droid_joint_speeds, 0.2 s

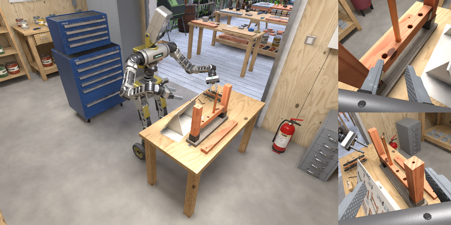R joints 46 45 -11 83 -78 82 -48, 547 -255 1145, 39 83 -40, 91 -42 0, 100. L joints 24 33 -9 97 -115 70 124, 552 221 978, 55 -57 -61, -83 -46 -32, 37. Torso joints 467. Base. Camera 1294 -1167 1860, -54 60 -59, 73 68 2

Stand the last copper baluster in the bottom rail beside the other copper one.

[0.02, 0.00, 0.00, 0.00, 0.00, 0.01, 0.01, 0.09, -0.57, 0.41, 0.42, 0.07, 0.61, -0.04, -1.49, 0.66, -0.007, 0.000, 0.000, 0.00]
